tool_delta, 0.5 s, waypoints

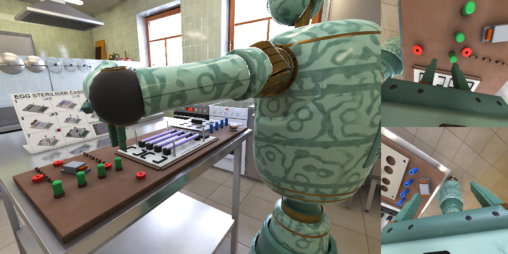R 339 110 1114, 0 100 0, 99 0 14, 110. L -234 203 566, 1 100 1, -80 0 61, 33. Base. Camera 323, -1 26 97, 100 3 0

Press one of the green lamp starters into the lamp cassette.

R500500500500500500500 L676527508500501500500 B500500500
